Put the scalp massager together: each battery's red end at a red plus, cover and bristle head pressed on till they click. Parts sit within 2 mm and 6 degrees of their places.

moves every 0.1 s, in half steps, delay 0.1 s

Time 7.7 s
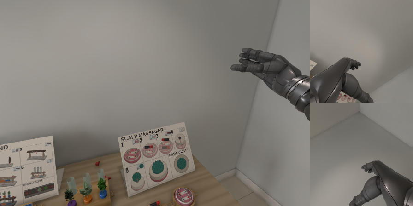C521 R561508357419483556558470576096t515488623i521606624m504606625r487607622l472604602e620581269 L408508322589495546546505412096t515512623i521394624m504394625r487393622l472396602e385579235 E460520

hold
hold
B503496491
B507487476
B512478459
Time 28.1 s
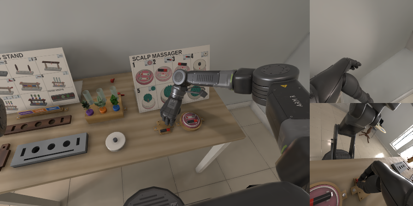C552 R522651341504600495442498418000t515541625i516554626m506544574r490540566l479539559e581570321 L462496357600494501501505400096t515512623i521394624m504394625r487393622l472396602e403567289 E488551

R525490514498570498500t501505498i501495498m500500497r500500497l500500497
R525490514498568498500m500500497
R525492514496570498500m500500497r500500497l500500498
R525494514496570498500m500500497l500501498
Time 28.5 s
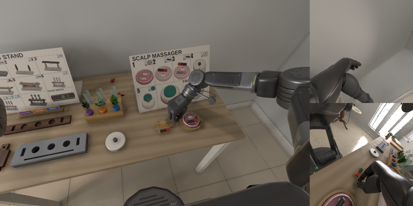C552 R527650344502600492409499458000t515542624i517553625m506544571r490540563l479539557e595568315 L462496357600494501501505400096t515512623i521394624m504394625r487393622l472396602e403567290 E488551

R525494514496570500500i501496499r500501498e552484469
R525496514498570500500e548476471
R523496514498570500500m500500499
R523498514496570502500
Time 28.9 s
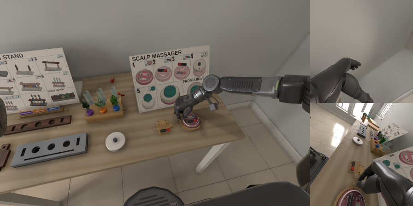C552 R532649347498599489400499509000t515542624i517553626m506544569r490541561l478540555e606564308 L462496357600494501501505400096t515512623i521394624m504394625r487393622l472396602e402567290 E488551

R525498514496570502500t500504499
R523500512496564500500e517458491
R517498509498552502500i500496499
R512498507498538502500
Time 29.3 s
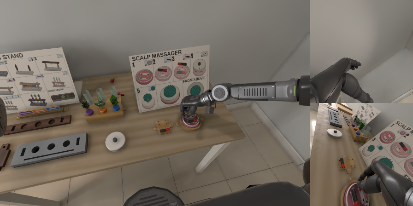C552 R537649350491599489416499555000t515542624i517553626m506544568r490541561l478540555e612558304 L462496357600494501501505400096t515512623i521394624m504394625r487393622l472396602e402567290 E488551

R510500505498532500500e496470506
R510500503498532500500e504492496
R510500503496538502500e526532474
R516500507496548502500i501497498
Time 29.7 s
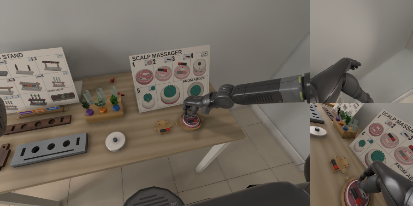C552 R540650351486599490435499576000t515542624i516553626m506544568r490541561l478540555e614556302 L462496357600494501501505400096t515512623i521394624m504394625r487393622l472396602e403567290 E488551

R523502512498556500500
R525500514500562500500i501497499
R523498514498562502500t501503498
R511498509500540502500
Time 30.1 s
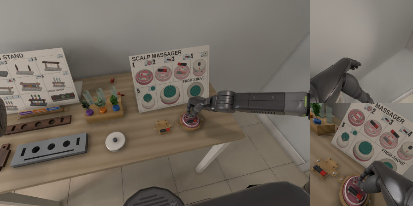C551 R544651353483598494468500595000t515542624i517554626m506544568r490541561l478540555e618564296 L462496357600495501501505400096t515512623i521394624m504394625r487393622l472396602e402567290 E488551

R502498502
hold
hold
R489494491502472498500t500503499
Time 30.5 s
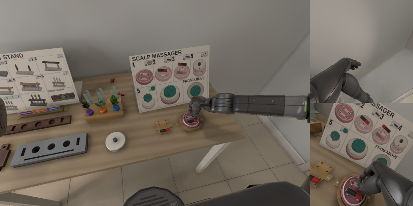C552 R545651354482598496479500598000t515541623i517553626m506544568r490541561l478540555e619566295 L462496357600494501501505400096t515512623i521394624m504394625r487393622l472396602e402567290 E488551

R479492487502446498500t500498500i499502500m500500502r500500501l501500501
R477492486502438498500t500490501i499509500m500500504r500500502l500500502
R477494484504442498500t500486501i498514500m500500506r500498503l500500503
R479494487504448498500m500500502r500499503
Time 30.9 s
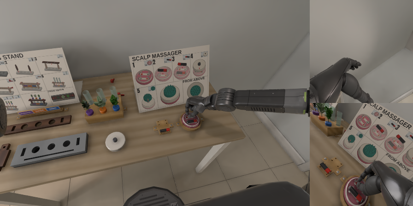C551 R542650352485599491446500584000t515536624i516558626m506544571r490541562l479540556e617562297 L462496357600494501501505400096t515512623i521394624m504394625r487393622l472396602e402567290 E488551

R483494491502456498500m500500502l500500502
R484494493502460498500e483494517
R485496489502460498500r500501501e496522502
R483496485502452500500l501499501e498544496
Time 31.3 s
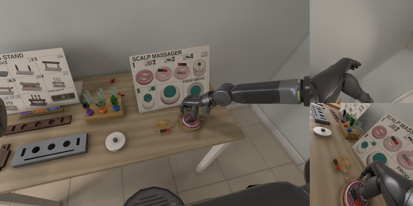C552 R538649351490599489422499562013t515527624i515567626m506544574r490540565l478540559e613557303 L462496357600494501501505400096t515512623i521394624m504394625r487393622l472396602e403567290 E488551

R477494482504438500500
R473494482504430500500t500501500
R469496482504426500500
R471498482504428500500
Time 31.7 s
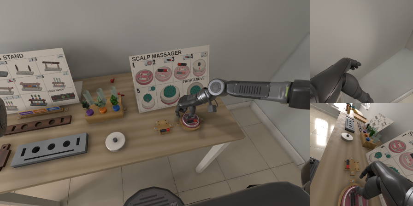C551 R533649348496599488402498522013t515527624i515567626m506544574r491540566l479539560e611565304 L462496357600495501501505400096t515512623i521394624m504394625r487393622l472396602e402567290 E488551

R473500482506430500500
R473500482506430500500e446516534
R473502480504428500500e439510536
R475502482504428502500e435510536
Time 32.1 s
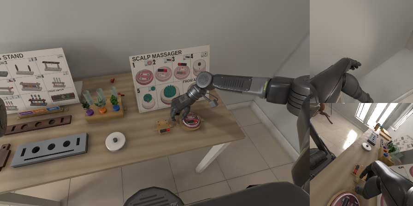C552 R528649345501600491405498469013t515528624i515567626m506544574r491540566l479539560e602570311 L462496357600494501501505400096t515512623i521394624m504394625r487393622l472396602e402567290 E488551

R475504482504430502500
R473506482504428502500
R473508482504428502500
R475508482502430504500e428508523
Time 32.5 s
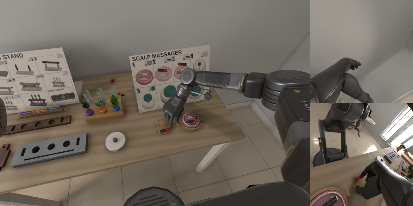C552 R522651341503600495434498425013t515528624i515567626m506544574r491540566l479539560e589572318 L462496357600494501501505400096t515512623i521394624m504394625r487393622l472396602e403567289 E488551

R475508482502430504500e429504519
R475508482502430504500e429504515
R477508482504430502500e433504512
R477510482504430502500e433504510
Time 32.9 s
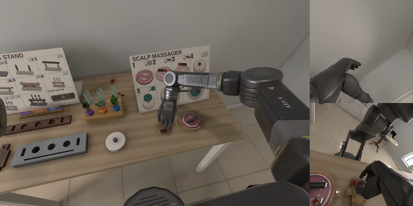C552 R517653338501600498481498402013t515528624i515567626m506544574r491540566l479539560e574574323 L462496357600494501501505400096t515512623i521394624m504394625r487393622l472396602e403567289 E488551

R475508482502432504500e437502506
R483506487502450502500
hold
R500498498500496500500
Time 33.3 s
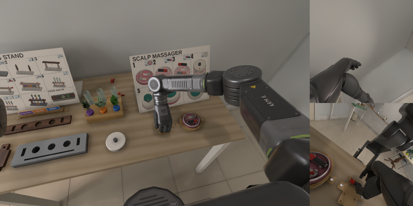C552 R513655336500600500522500402013t515528624i515567626m506544574r491540566l479539560e563574325 L462496357600494501501505400096t515512623i521394624m504394625r487393622l472396602e403567289 E488551

hold
hold
R500506498
R500516498
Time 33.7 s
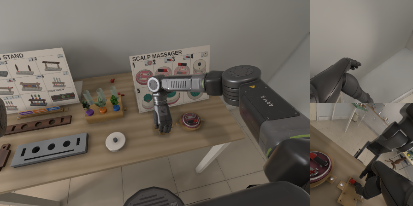C552 R512655336500600500522500403013t515528624i515567626m506544574r491540566l479539560e562574325 L462496357600494501501505400096t515512623i521394624m504394625r487393622l472396602e403567289 E488551

R502524498
R502528498t500501500i500499500
R500522498t500505500i500495500
R500512498
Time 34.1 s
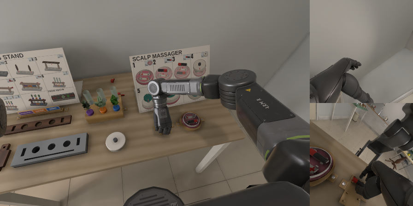C552 R513661336500600500522500403012t515528624i515567626m506544574r491540566l479539560e561577324 L462496357600494501501505400096t515512623i521394624m504394625r487393622l472396602e403567289 E488551

R500506498t500505500i500495500
Rt500505500i501495500
Rt500505500i501495500
Rt500506500i500499500
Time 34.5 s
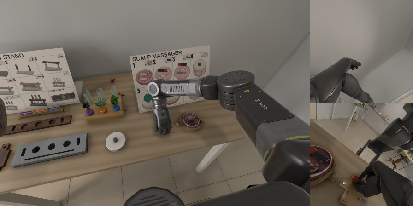C551 R512661336500600500522500403005t515532625i516562626m506544574r491540566l479539560e560578324 L462496357600494501501505400096t515512623i521394624m504394625r487393622l472396602e403567290 E488551

Rt500507499
hold
Rt500506498i501491498
R502502496t501509497i502488497m500500497r499500498l500500498
